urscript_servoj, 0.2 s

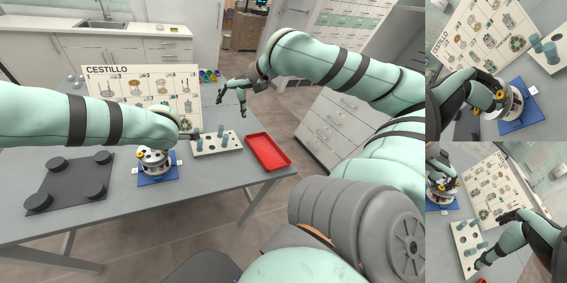R joints 136 118 -111 128 114 -75 48, 412 -363 241, 0 0 -100, 98 18 0, 81, tips 13 -10 103, 20 89 104, 6 90 105. L joints 127 13 -104 89 97 -71 122, 467 -149 115, 0 0 -100, -99 14 0, 18, tips 13 -24 104, 20 -55 105, 6 -55 105. Torso joints 221. Base. Camera 139 -56 495, 52 -47 -71, -60 -80 9
servoj([2.3663, 2.0682, -1.9413, 2.2384, 1.9839, -1.3033, 0.8345]) # right
rq_move(0) # right
set_thumb([0.013, -0.010, 0.103]) # right
set_index([0.020, 0.089, 0.104]) # right
set_middle([0.006, 0.090, 0.105]) # right
servoj([2.2170, 0.2329, -1.8082, 1.5545, 1.6954, -1.2435, 2.1277]) # left
rq_move(197) # left
set_thumb([0.013, -0.024, 0.104]) # left
set_index([0.020, -0.055, 0.105]) # left
set_middle([0.006, -0.055, 0.105]) # left
set_torso([0.221])
set_base([0.000, 0.000, 0.0000])

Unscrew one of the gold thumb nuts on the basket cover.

servoj([2.3668, 2.0673, -1.9406, 2.2379, 1.9847, -1.3044, 0.8354]) # right
set_middle([0.005, 0.090, 0.105]) # right
servoj([2.0864, 0.3697, -1.7206, 1.6307, 1.5124, -1.0167, 1.6370]) # left
rq_move(194) # left
set_middle([0.006, -0.056, 0.105]) # left
set_base([0.000, 0.000, -0.0001])
